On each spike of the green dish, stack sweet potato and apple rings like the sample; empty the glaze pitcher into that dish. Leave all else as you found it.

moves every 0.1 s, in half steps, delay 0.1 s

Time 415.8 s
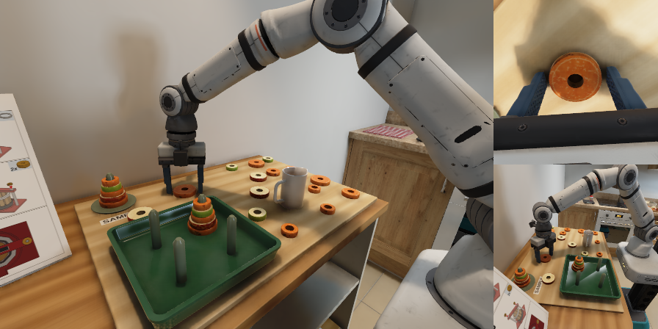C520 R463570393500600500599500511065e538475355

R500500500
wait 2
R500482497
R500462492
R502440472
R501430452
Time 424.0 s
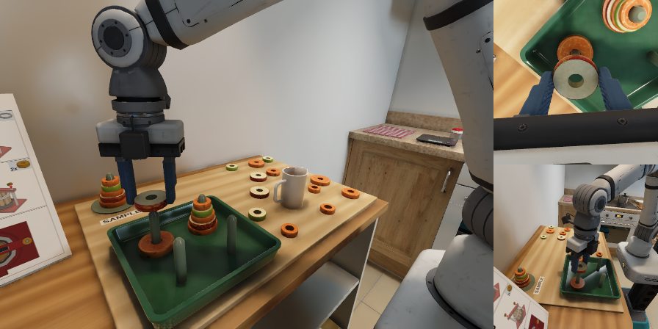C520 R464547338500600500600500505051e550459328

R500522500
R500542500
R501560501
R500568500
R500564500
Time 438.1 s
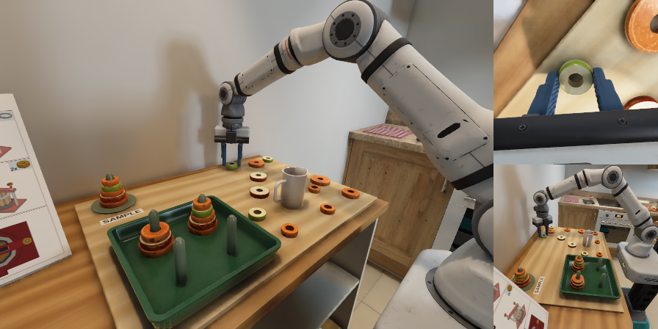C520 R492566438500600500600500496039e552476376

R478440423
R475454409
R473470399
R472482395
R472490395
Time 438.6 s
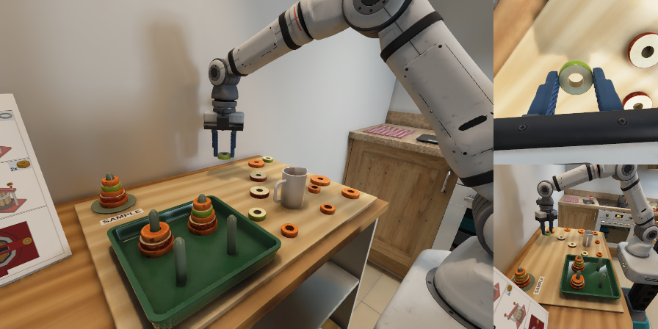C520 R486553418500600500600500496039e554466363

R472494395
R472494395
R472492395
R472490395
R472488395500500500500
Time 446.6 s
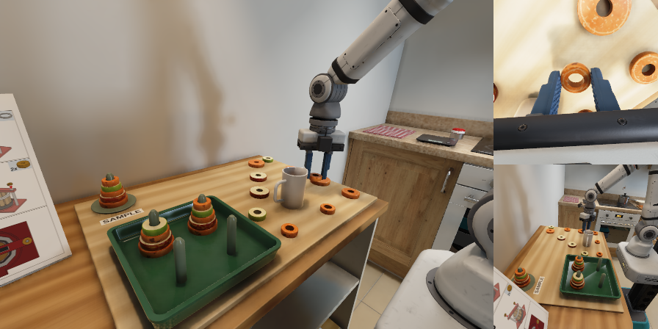C520 R551559400500600500600500496034e592446340

R445416463
R431436450
R423454442
R415474438
R411490437
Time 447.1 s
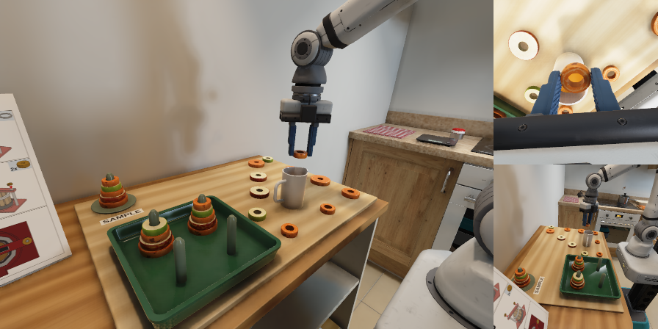C520 R534541388500600501600500496034e595444331

R411504437
R411512437
R410514436
R411516434
R411516434
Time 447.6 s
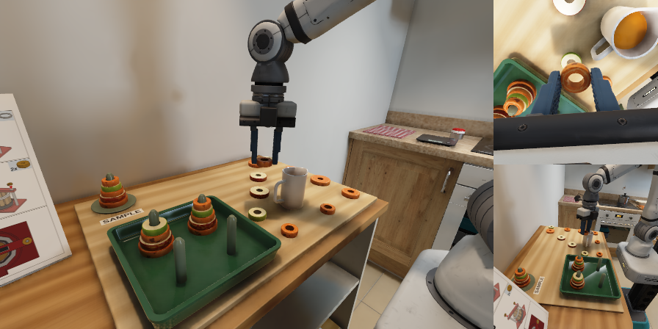C520 R510542371501600500600499496034e586445332

R411514437
R411512437
R410512436
R410510436
R411510437
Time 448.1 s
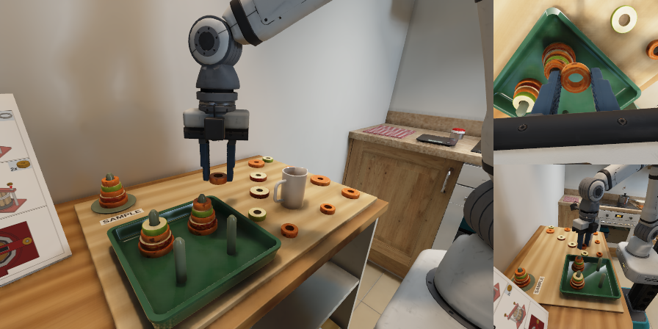C520 R487545355500600500600500496034e570450332

R411508437
R415508438
R430508449
R450506462
R474502481
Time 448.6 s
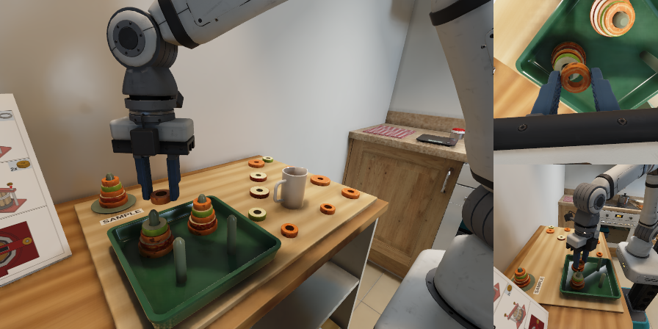C520 R466547340500600500600500496034e553457329

hold
hold
hold
R500510500
R501522501
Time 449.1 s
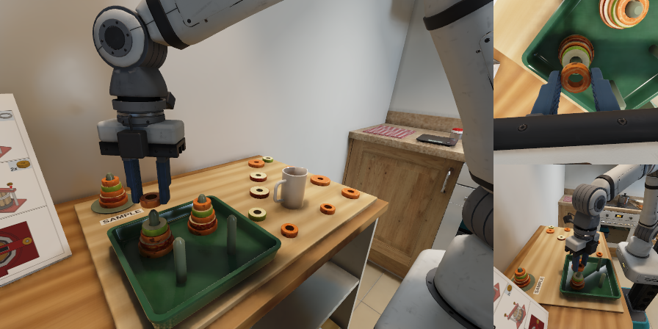C520 R463547338500600500600500496034e550459328

R503538500
R503546500
R500536500
R500518500500500500508
R500506500
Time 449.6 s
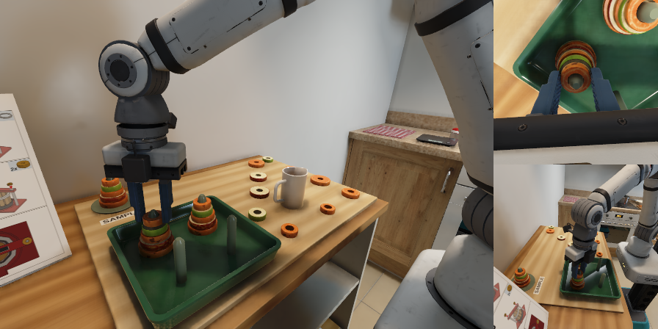C520 R463556338500600500600500496034e547461329

hold
R500500500
hold
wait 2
R502478504500500500528
R505456513
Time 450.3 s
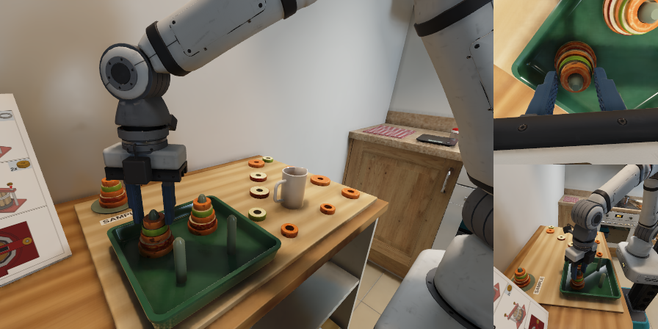C520 R464557338500600500600500496042e547461329

R516438536
R528436564
R537448586
R544468597
R544492603
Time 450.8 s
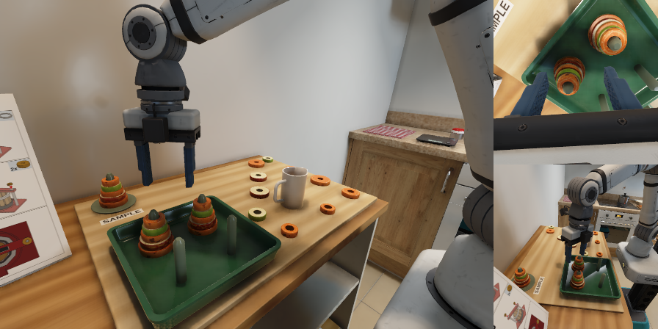C520 R469543351500600500600500496069e555456333

R545508604
R545520604
R545524601
R545528601
R545526601
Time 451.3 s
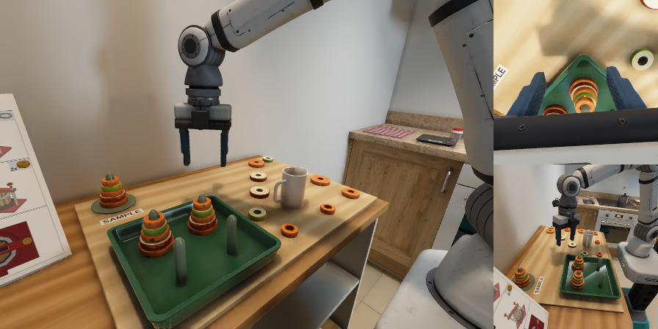C520 R481545378500600500600500496070e560455342

R544524603
R544524603
R545524604
R547522603
R547520603
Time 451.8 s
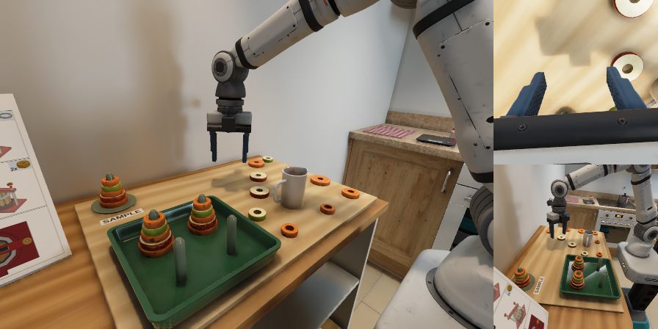C520 R493552405500600500600500496070e561458354

R544520603
R545522601
R545522601
R545522601
R544524597
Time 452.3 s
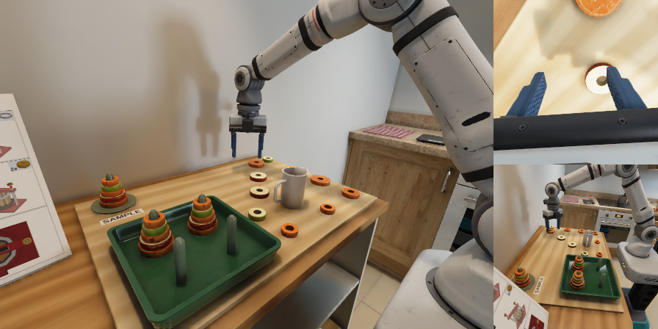C520 R506557432500600500600500496070e562465369

R536524579
R526518560501500501500
R514510532
hold
hold
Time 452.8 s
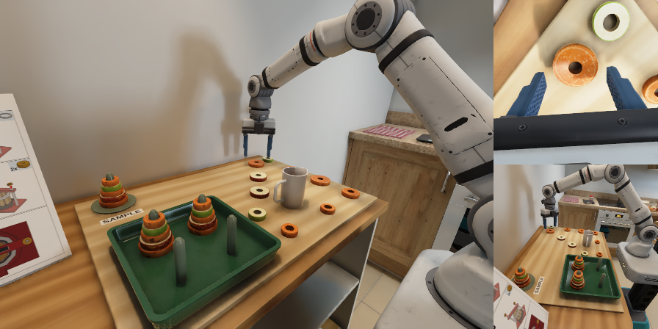C520 R514562451500600500600500496070e563472380

hold
hold
hold
R499514499
R497528500
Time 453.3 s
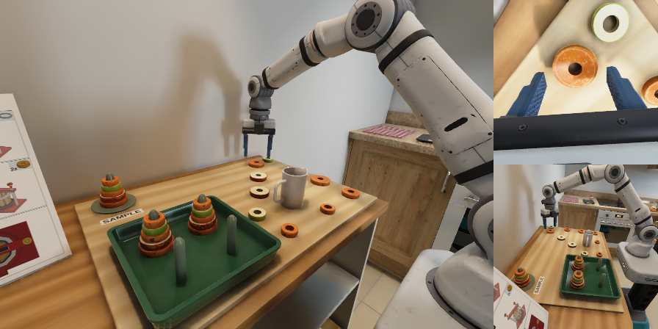C520 R514563451500600500600500496070e563472380

R500536500
R500532500
R500520500
R500508500
hold
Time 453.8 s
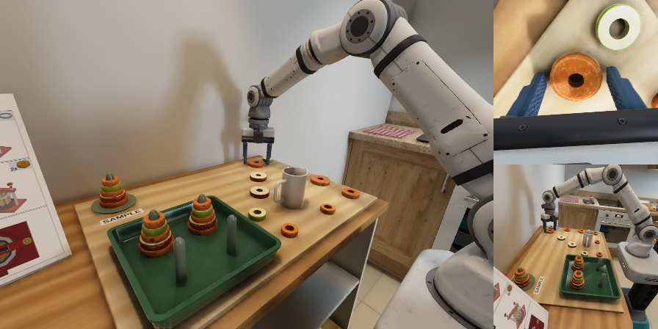C520 R513570451500600500600500496070e562474382

R501498499500500500487
hold
hold
hold
hold
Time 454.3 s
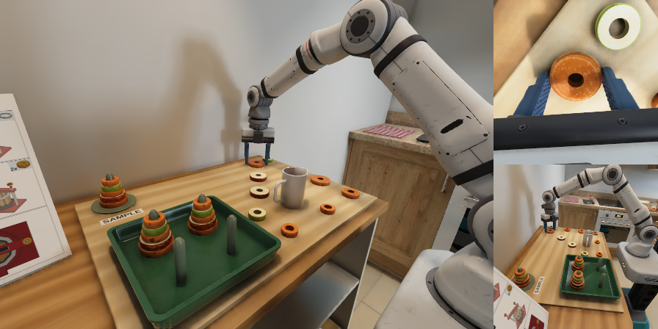C520 R514570451500600500600500496059e562474382

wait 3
R500482497
R498462490
R496442466
R492434441
R490440420500498500500
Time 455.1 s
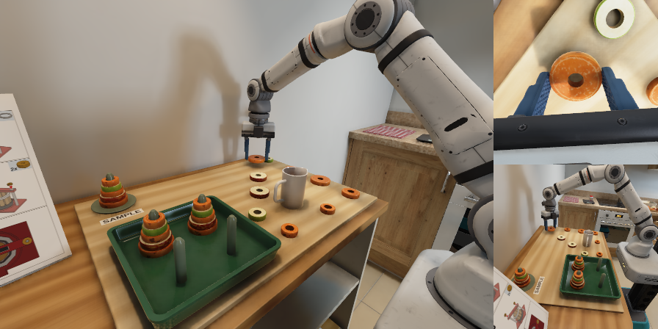C520 R513563448500600500600500496059e563471378

R488452407
R485470399
R483482395499498499500
R484490393
R486492392
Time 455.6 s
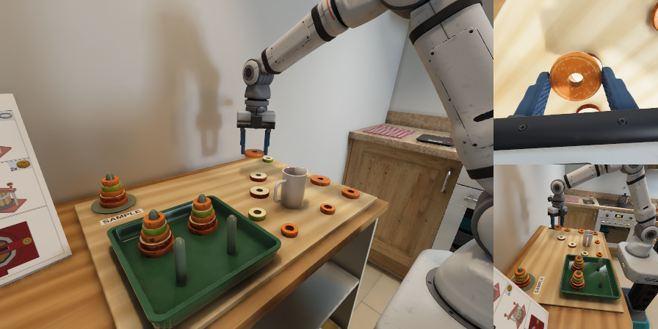C520 R509553423500600500600500498059e567458361

R486492392500498500500
R484492393
R484492393
R486492392497498500500
R486490392
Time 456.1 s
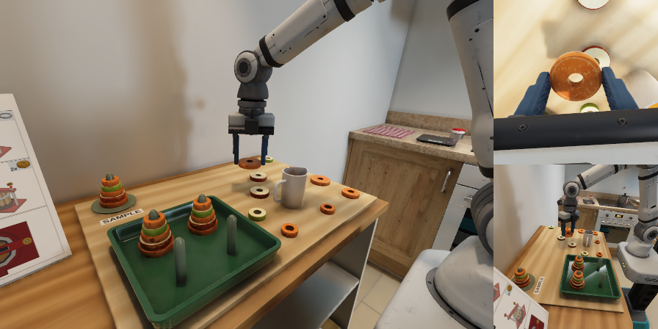C520 R505551395500600501600500499059e572451346

R486490394500498500500
R484490393500498500500
R486488392
R486490392497498500500
R484490393
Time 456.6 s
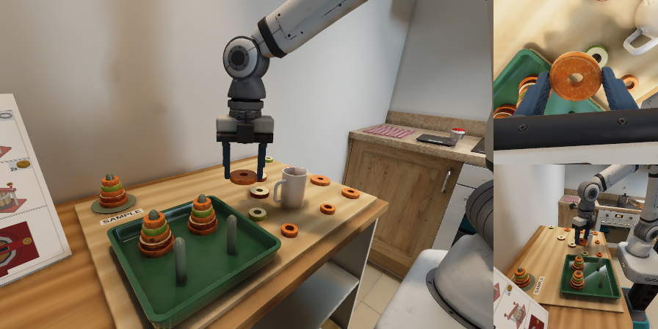C520 R501549366500600501600500501059e576448334

R486492394500498500500
R486494400500498500500
R488498416
R490500437
R496500466
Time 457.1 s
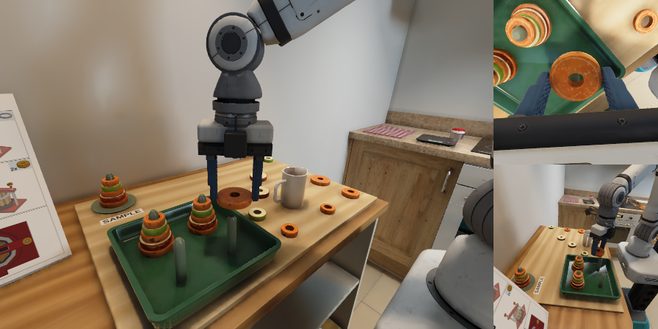C520 R497547340500600501600500502059e578447326

hold
hold
hold
R499510501
R499522501
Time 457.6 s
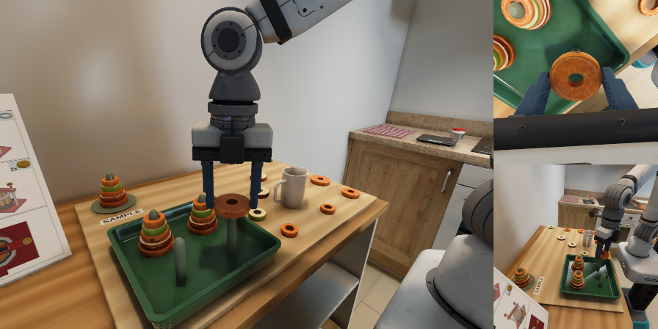C520 R497547335500600500600500502059e578447326

R499538501
R500550500
R500554500
R501556501
R500556500
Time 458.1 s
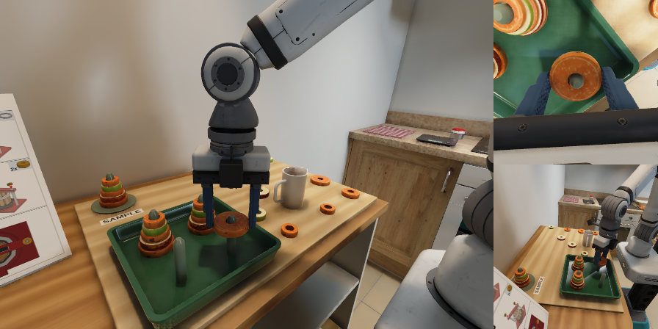C520 R497557336500600500600500502059e572448326

R500552500
R500536500
R501520501500500500508
hold
hold
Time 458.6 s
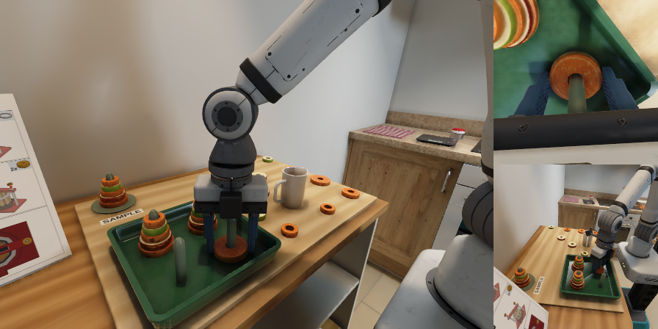C520 R497569336500600500600500502059e566451327

hold
hold
hold
R500478500500498500496
R500454506
R507432522
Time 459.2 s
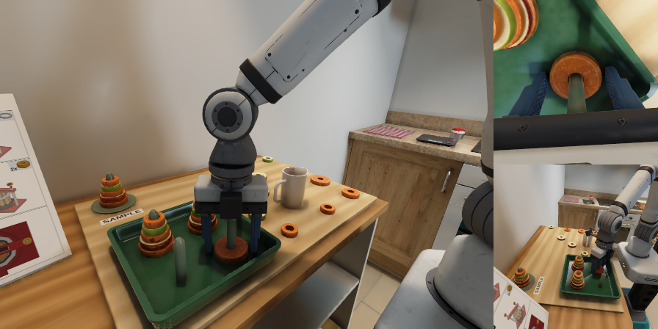C520 R496567336500600500600500503067e567450327

R512422543
R517422562500498500500
R520430576500496500500
R523440584500496500500
R523450590500496500500
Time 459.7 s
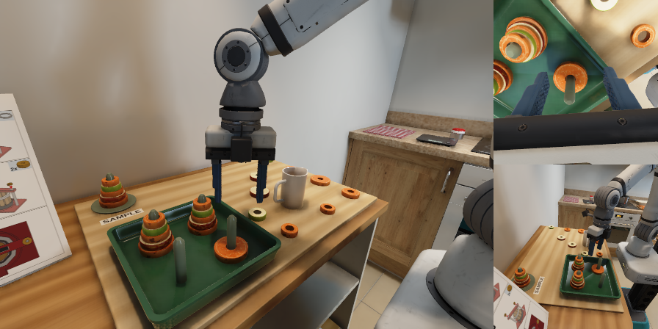C520 R500548348500600500600500505063e579447329

R527464595501496499500
R527476598501496499500
R528494599501496499500
R527512598500496500500
R526536592500496500500
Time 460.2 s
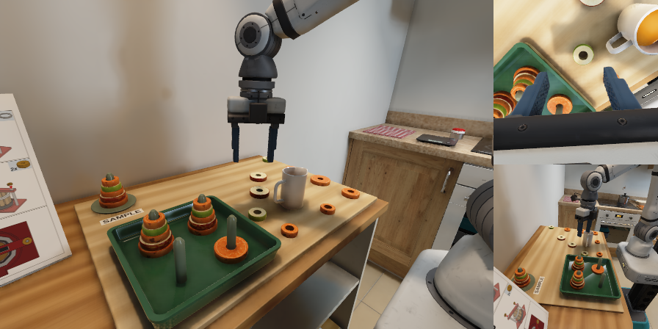C520 R507540373500600499600500508063e582446334

R523556584503496500500
R518574566
R513584548
R508576527500498500500
R505556513
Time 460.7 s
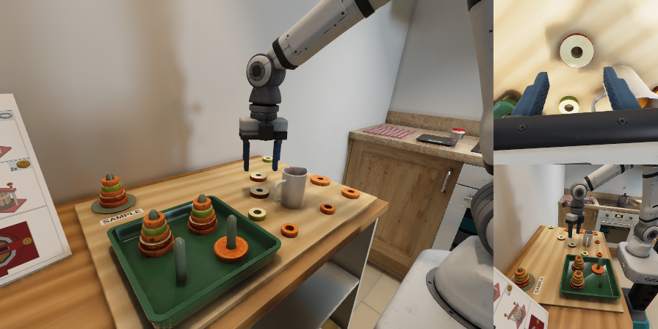C520 R513555393500600500599500511063e575450344

R502530504
hold
hold
hold
hold
R497514497
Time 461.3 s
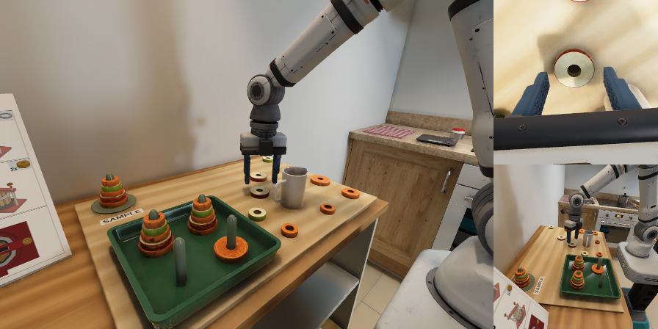C520 R513563395500600500599500512063e572452348

R497528494
R497536497
R500532500
R501520499
R501508499
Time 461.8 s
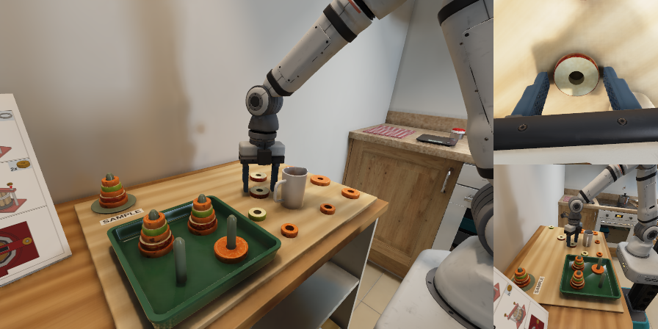C520 R513570394500600500599500512063e569453350

hold
R500498500500500500486
hold
hold
R500500500
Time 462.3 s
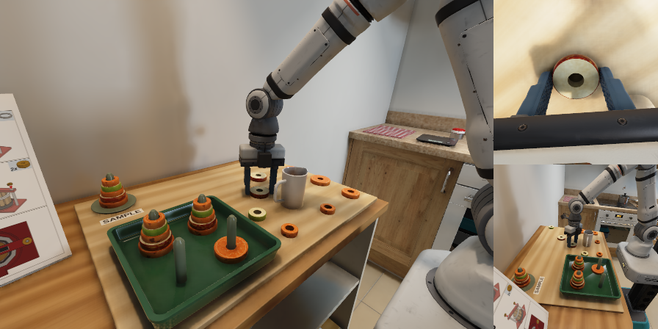C520 R513570394500600500599500512053e569454350

hold
hold
R499476499
R498448493
R493422472
R487414450
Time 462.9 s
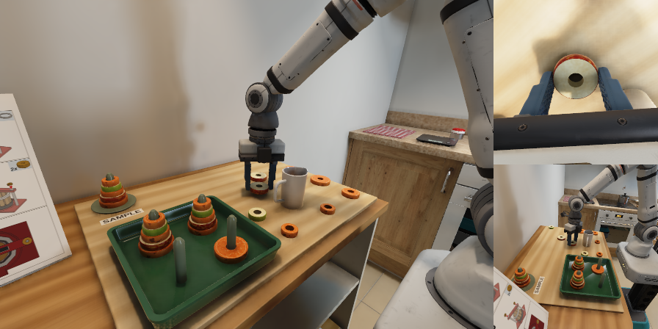C520 R513565393500600500599500512051e571452348

R479422426
R475438409
R473458399
R472476392
R470492388
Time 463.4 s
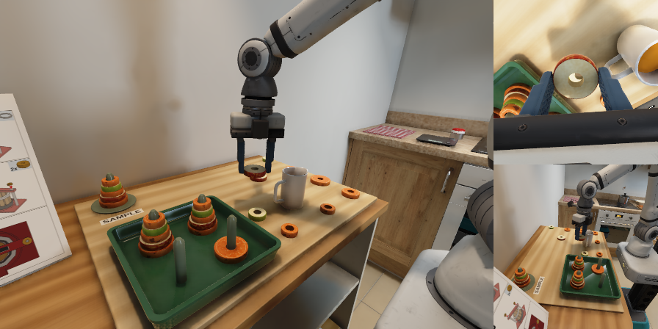C520 R507548374500600500599500512051e579447335

R470500388
R470502388
R472502392
R475504409
R482506434
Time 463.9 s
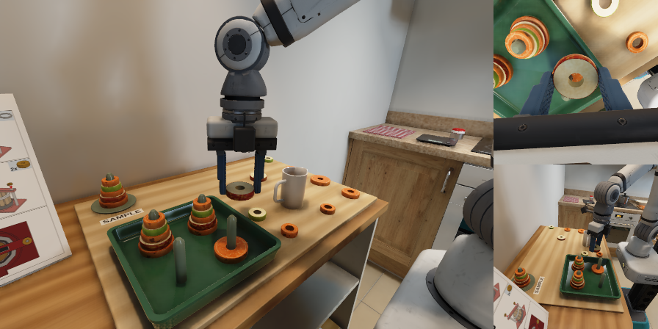C520 R499546345500600500599500512051e579446328

R490504464
hold
R500500500500500500500
hold
hold
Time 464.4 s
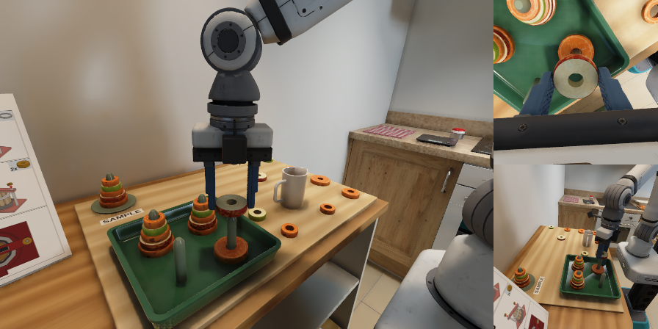C520 R497547336500600500599500512051e578447326

R500510500
R503524500
R503546500
R500560500
R499568501
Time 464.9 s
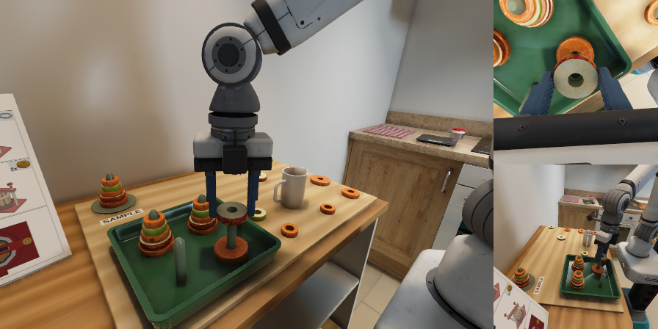C520 R497552336500600500599500512051e575447326

R500566500
R501546499
R500522500500500500509
hold
hold
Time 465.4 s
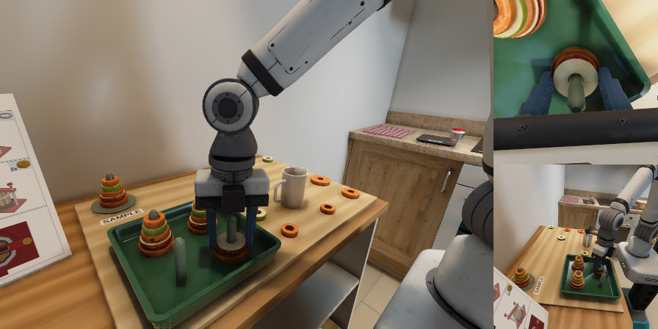C520 R497566336500600500599500512051e568450327

hold
hold
hold
R500476500500500500497
R503446503
R515418511
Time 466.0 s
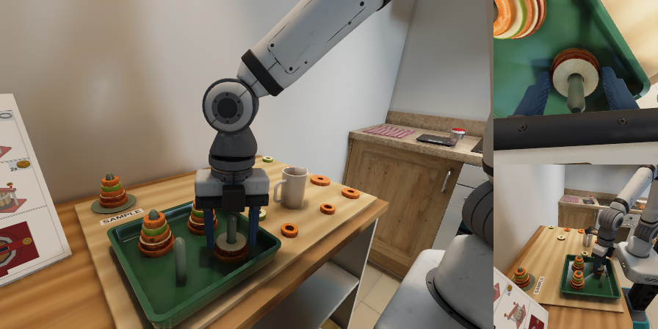C520 R497564336500600500599500512057e569450327

R529406521
R548410536
R564424548
R577444561
R585462567
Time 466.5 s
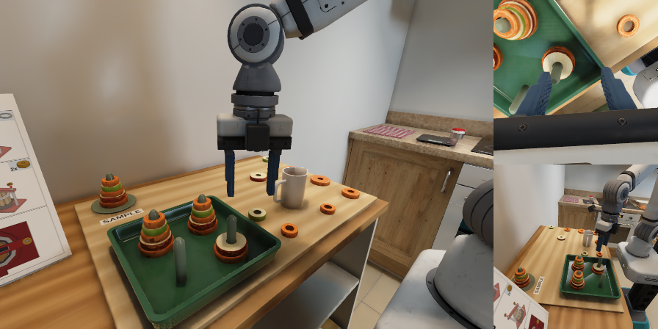C520 R506543343500600500599500512057e588445326

R588480570500500500500
R591494570
R592506571
R592516571
R589524571
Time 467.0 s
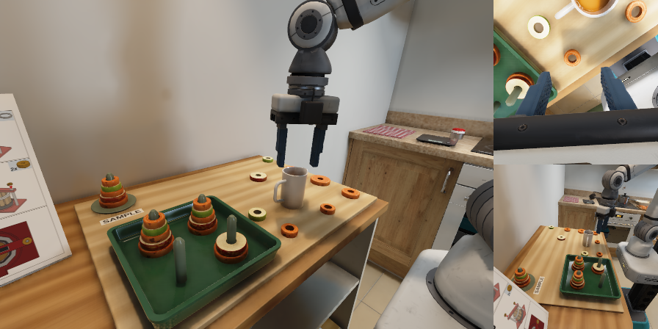C520 R530538361499600499599501512057e605443322

R589530571
R588536570
R588542567
R585548567
R583552566
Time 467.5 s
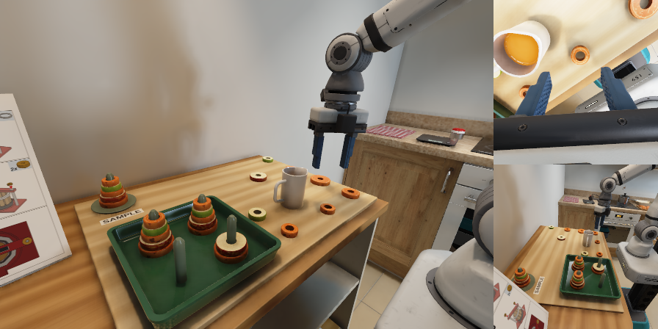C520 R553546378499600499599501512057e607443318

R582558565
R577560561
R563556547
R545544534
R523524519
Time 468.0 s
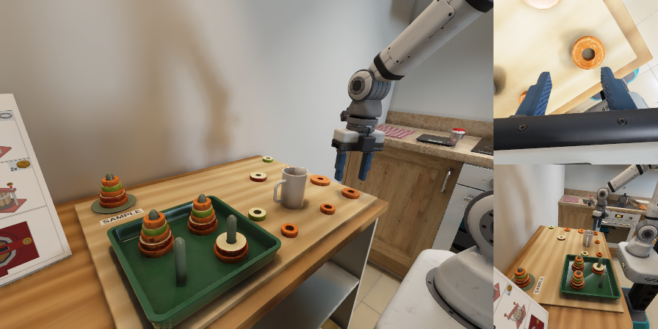C520 R573560393500600499599500512057e601443328

R507510507
hold
hold
R500514500
R500528500
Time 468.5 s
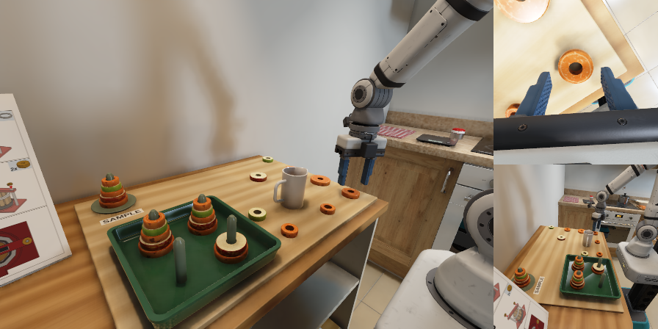C520 R576563396500600500599500512057e600444331

R500526500
R500516500
R500516500
R500522500
R500518500
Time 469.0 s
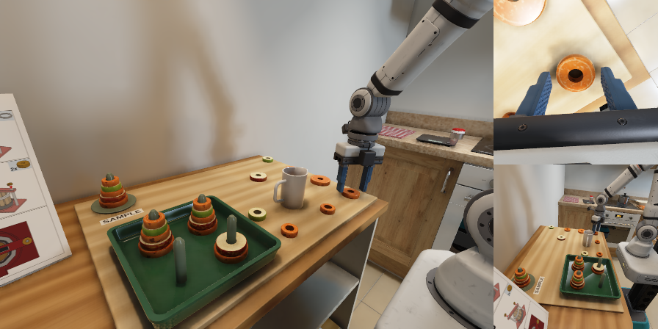C520 R576569396500600500599500512057e599444336

hold
hold
R500498500500500500486
hold
hold
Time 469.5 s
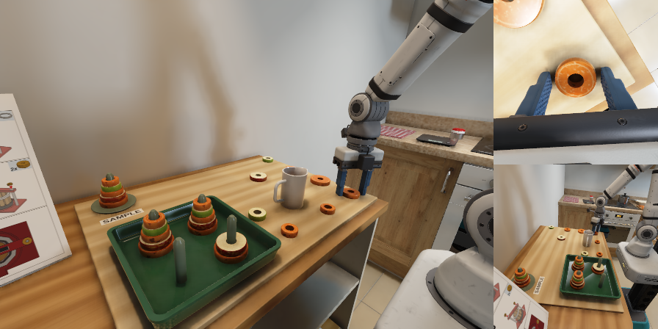C520 R576571396500600500599500512057e598445338

hold
hold
hold
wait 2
R497480497
R491458495
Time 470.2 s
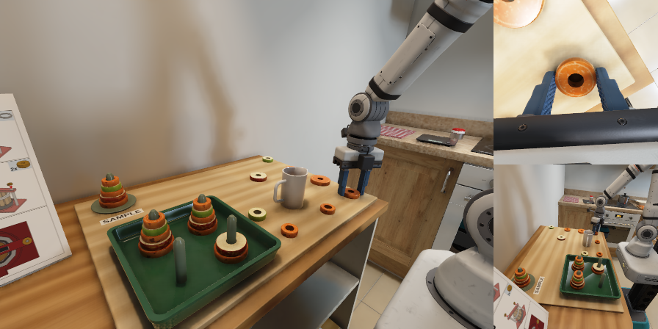C520 R576571396500600500599500512046e598445338

R478434482500502500500
R463422472
R447424460499502501500
R434436450499504501500
R426450445
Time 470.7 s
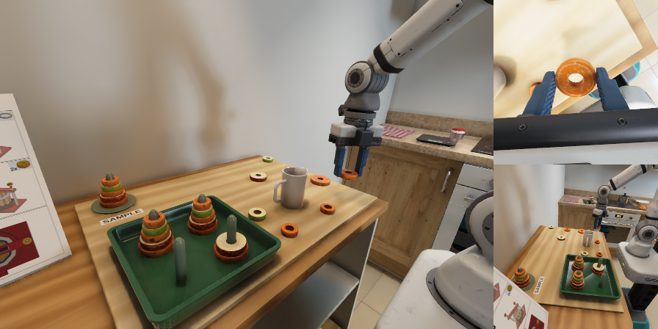C520 R567553389500600500600500510046e603443323

R420462440500504500500
R417472437499506501500
R415482436499506501500
R415490436499504501500
R414498434499504501500
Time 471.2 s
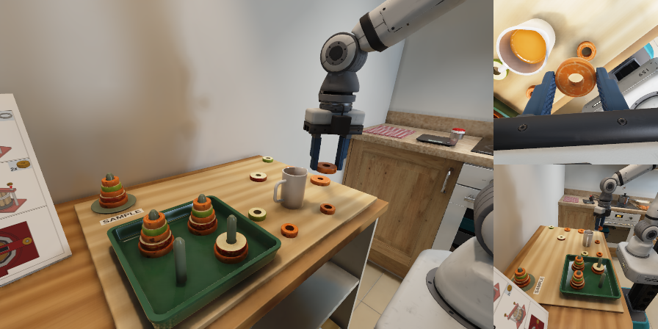C520 R546545373500600501600500505046e607443319

R414502434499504501500
R414504434499504501500
R415508433499506501500
R415510433
R414510434500504500500
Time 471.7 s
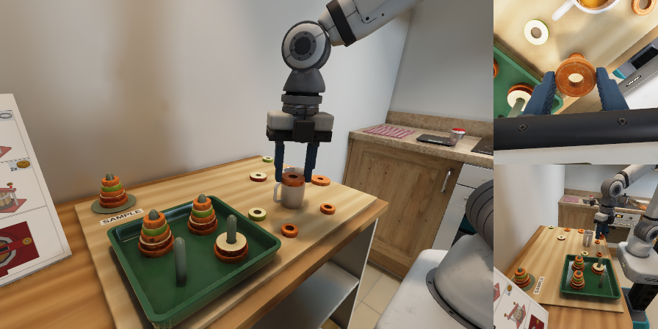C520 R523545356500600501600500501046e600443324

R412510436500506500500
R414508434499506501500
R418508438499504501500
R433508449499504501500
R450508462
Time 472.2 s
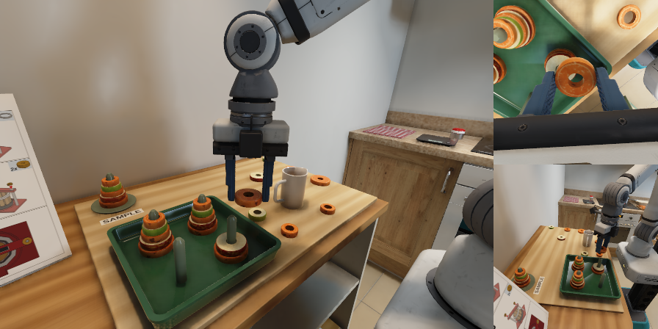C520 R502547339500600501600500497046e583445326

R474504481
hold
R500500500
hold
R500502500
R499510499
